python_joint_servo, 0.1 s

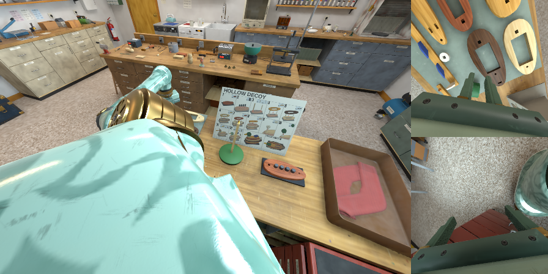R joints -39 0 8 104 19 -100 36, 16 -340 735, -37 -26 -89, 9 94 -31, 110. L joints -44 46 66 86 102 -120 99, 96 702 1002, 0 0 -100, 98 19 0, 24. Torso joints 449. Base. Head 69 48. Camera 61 74 1484, 24 62 -75, 93 -36 0
right.servo_j([-0.674, -0.001, 0.143, 1.816, 0.324, -1.753, 0.635])
right.gripper.move(0.110)
left.servo_j([-0.763, 0.808, 1.157, 1.507, 1.778, -2.101, 1.728])
left.gripper.move(0.024)
torso.move(0.449)
base.move(0.000, 0.000, 0.000)
head.move(1.207, 0.845)

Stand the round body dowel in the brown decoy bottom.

left.servo_j([-0.826, 0.708, 1.269, 1.469, 1.744, -2.087, 1.779])
